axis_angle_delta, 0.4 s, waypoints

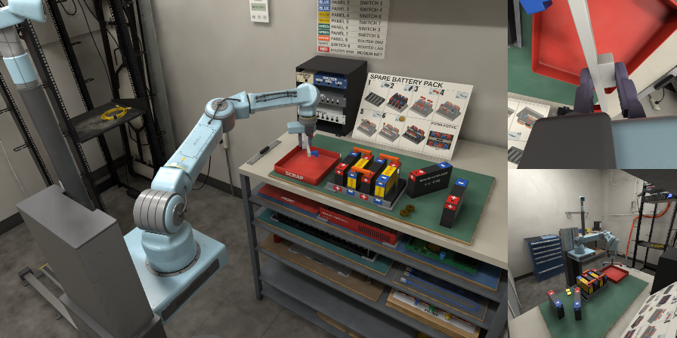R 709 -98 135, 0 0 -100, -60 80 0, 24. Base. Camera -376 -727 836, 64 54 -54, 60 -80 -9

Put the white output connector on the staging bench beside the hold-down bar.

position: 4.5 12.3 -4.4; rotation: 0.00 -0.01 -1.00 26.5; gripper: 0.0
base: 0.0 0.0 0.0
